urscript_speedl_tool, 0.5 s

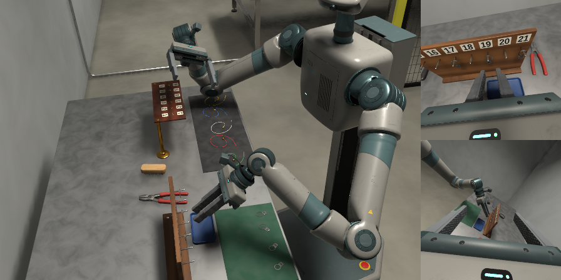R -90 705 1273, 18 21 -96, -89 -38 -25, 128. L -89 953 892, -74 67 -10, -14 0 99, 29. Camera 1067, -3 60 80, 100 5 0

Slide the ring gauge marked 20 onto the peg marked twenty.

speedl(in_tool([0.001, 0.000, 0.000, 0.00, 0.00, 0.00]), a=5) # right
rq_move(0) # right
speedl(in_tool([0.013, -0.001, 0.033, 0.00, 0.00, 0.00]), a=5) # left
rq_move(197) # left
